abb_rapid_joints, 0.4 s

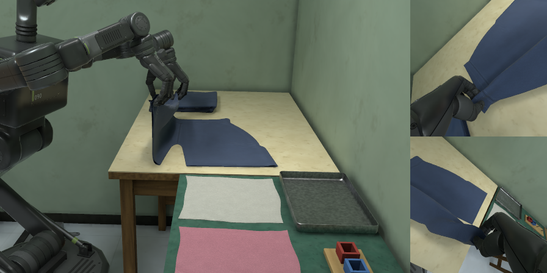R joints 114 24 -82 93 -94 89 -126, 510 -32 203, -23 -6 -97, 93 27 -24, 0, tips 18 48 120, 16 62 126, 4 56 125, -13 52 122, -27 53 109. L joints 83 82 -62 121 78 -89 53, 409 377 101, -27 -8 -96, -92 -26 28, 0, tips 18 -45 121, 21 -62 126, 4 -58 126, -12 -52 122, -28 -54 109. Torso joints 191. Base. Camera 1040 -1243 559, -28 90 -34, 95 30 2
T_ROB_R: MoveAbsJ [113.6,23.7,-82.0,93.0,-94.5,89.3,-126.0], vmax, fine, tool0;
T_ROB_R: g_MoveTo 0.0;
T_ROB_R: Set_thumb [17.8,47.7,120.1];
T_ROB_R: Set_index [15.7,62.1,125.9];
T_ROB_R: Set_middle [3.8,56.2,125.3];
T_ROB_R: Set_ring [-12.7,51.8,122.0];
T_ROB_R: Set_little [-27.4,53.5,109.2];
T_ROB_L: MoveAbsJ [82.7,82.2,-61.7,120.7,77.9,-89.5,52.6], vmax, fine, tool0;
T_ROB_L: g_MoveTo 0.0;
T_ROB_L: Set_thumb [18.4,-45.2,120.9];
T_ROB_L: Set_index [20.6,-61.9,126.1];
T_ROB_L: Set_middle [3.8,-57.6,126.1];
T_ROB_L: Set_ring [-12.3,-51.8,122.0];
T_ROB_L: Set_little [-27.9,-53.6,109.0];
Set_torso [191.0];
Set_base [0.0,0.0,0.0];

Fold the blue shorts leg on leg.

T_ROB_R: MoveAbsJ [113.4,15.5,-82.6,74.7,-94.6,88.5,-136.1], vmax, fine, tool0;
T_ROB_R: Set_thumb [19.8,69.3,108.3];
T_ROB_R: Set_index [19.3,38.5,116.3];
T_ROB_R: Set_middle [4.4,47.0,120.4];
T_ROB_R: Set_ring [-12.7,52.4,122.0];
T_ROB_R: Set_little [-27.3,53.4,109.2];
T_ROB_L: MoveAbsJ [83.3,77.8,-61.2,113.7,76.6,-91.2,49.5], vmax, fine, tool0;
T_ROB_L: Set_thumb [19.6,-69.8,107.8];
T_ROB_L: Set_index [19.7,-38.5,116.5];
T_ROB_L: Set_middle [4.6,-46.1,120.7];
T_ROB_L: Set_ring [-12.3,-50.8,122.0];
T_ROB_L: Set_little [-27.9,-53.5,109.1];
